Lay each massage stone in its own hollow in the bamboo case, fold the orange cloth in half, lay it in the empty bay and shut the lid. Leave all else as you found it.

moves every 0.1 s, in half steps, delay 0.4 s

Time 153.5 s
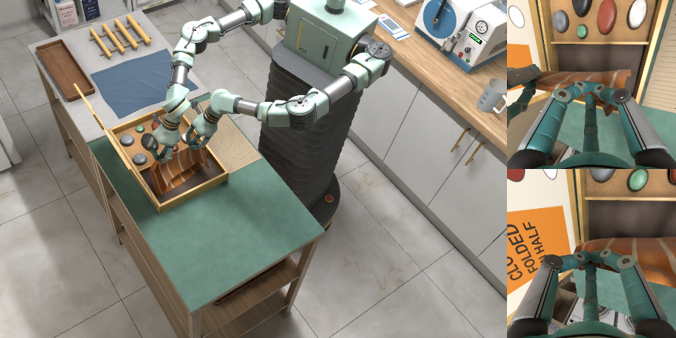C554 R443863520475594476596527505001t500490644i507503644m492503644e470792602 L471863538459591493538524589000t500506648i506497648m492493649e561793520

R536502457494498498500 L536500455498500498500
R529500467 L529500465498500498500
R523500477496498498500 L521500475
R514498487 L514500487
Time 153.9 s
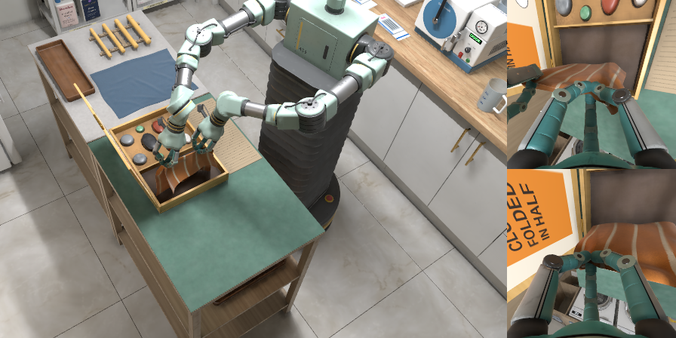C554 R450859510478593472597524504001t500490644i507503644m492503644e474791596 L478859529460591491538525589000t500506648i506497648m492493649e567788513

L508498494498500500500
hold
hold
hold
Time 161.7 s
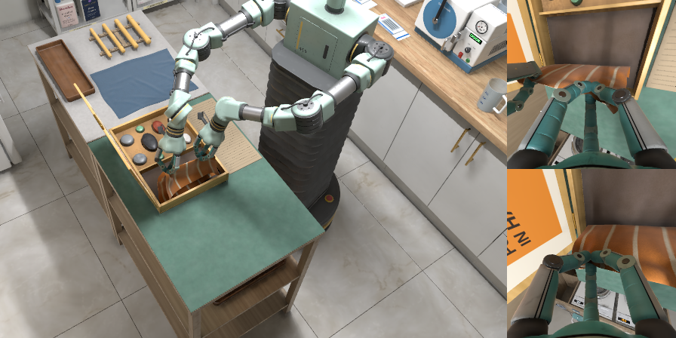C554 R452867508485592463598518504001t500490645i507503644m492503644e473799599 L480867527464592486538528588000t500506648i506497648m492493649e565792515

R506498498 L506500496
R502504508498500500500 L502504506498500498500
R495512516496500498500 L496512514
R489522524 L489520522496500498500
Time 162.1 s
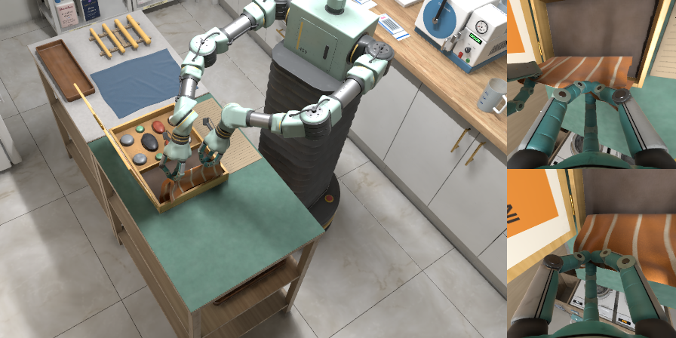C554 R456866502484592464598519504001t500490645i507503644m492503644e478799592 L484866521464592487538527589000t500506648i506497648m492493649e571792510

R485528529494500496500 L485528529494498496500
R481536535492498496500 L481536533492498496500
R481538539490498496500 L479540537492498496500
R479542541490498494500 L479542537
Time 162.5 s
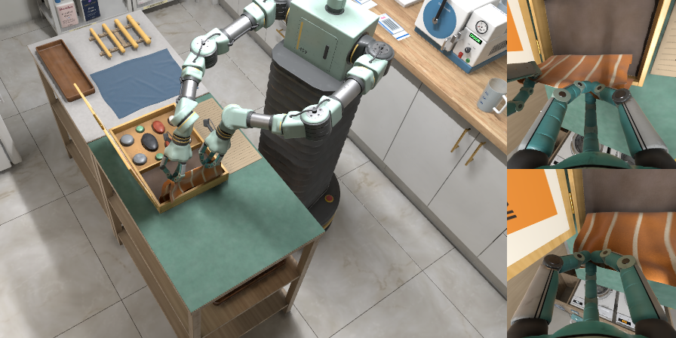C554 R456867502484592464598519504001t500490645i507503644m492503644e478799592 L484867521464592487538527588000t500506648i506497648m492493649e570792511

R479542539490498494500 L479542537494498498500
R479544539490498494500 L479542537494498498500
R479542539490498494500 L479540539494500496500
R479542539490498494500i486493491 L481542537494500496500
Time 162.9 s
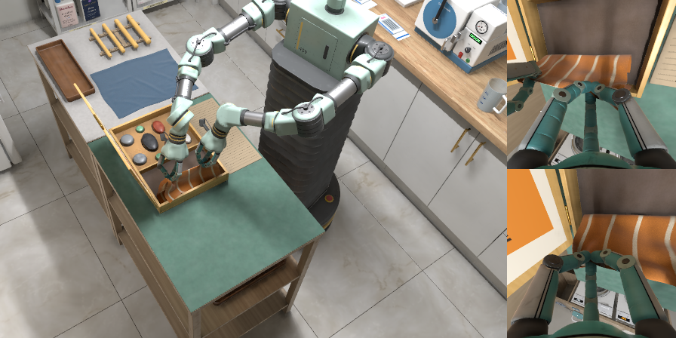C554 R453873507487591460599516504001t500490645i507503644m492503644e474804599 L481873525467593483538530588000t500506648i506497648m492493649e564795517

R479542539490498494500 L479540537
R479542539488498494500 L479542537494498498500
R479542539488498494500 L479540537
R481540537490498496500 L483540537494498498500
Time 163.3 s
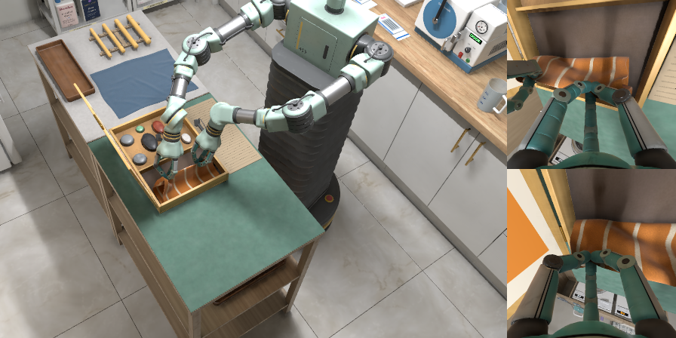C554 R448881513491589455599513504001t500490645i507503644m492503644e471810606 L476881532469593480538532587000t500506648i506497648m492493649e558801525

R483536533492498496500 L483534533
R487528528492498496500 L487528528496500498500
R491520522 L491522520
R495512516 L498512512
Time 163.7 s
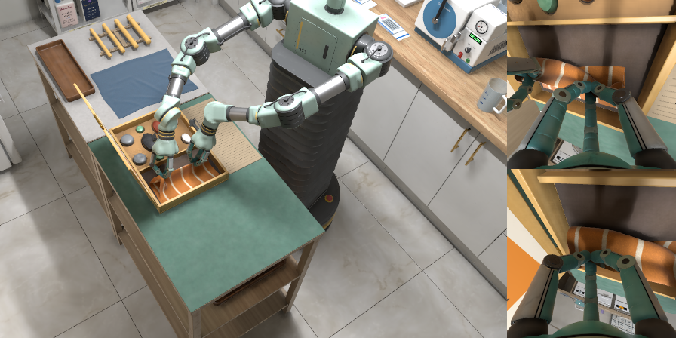C554 R444889519495586449599509505001t500490645i507503644m492503644e469817614 L472889538471593477538533586000t500506648i506497648m492493649e553806535

hold
hold
hold
R506496502504502502500t500509495i488494492m513494492 L504494502500500502500i479512484m524516482
